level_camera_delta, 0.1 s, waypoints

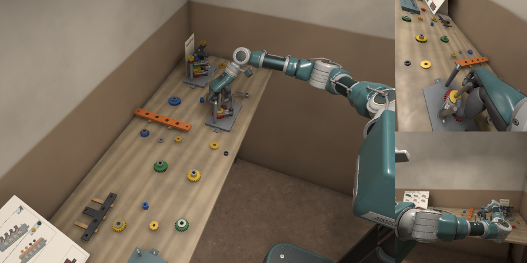R 94 844 927, 5 98 -19, -95 -1 -30, 21, tips 17 22 107, 17 72 108, 7 44 74, -10 40 66, -22 39 60. Base. Camera 924, 0 74 67, 100 0 0

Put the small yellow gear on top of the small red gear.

R496432492500501500502t500498500i500499500m500500501r499500500l500500500 B500500500
